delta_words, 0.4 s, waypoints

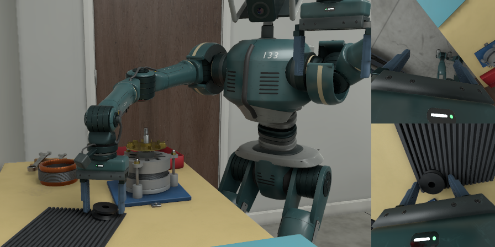R -188 351 900, 0 100 0, -100 0 9, 72. L 266 25 748, 0 100 0, -78 0 62, 110. Base. Camera 381, 0 17 99, 100 -1 0

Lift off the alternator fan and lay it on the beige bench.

R right 10 up 70 away 20 tipaway 0 L up 1 B500500500
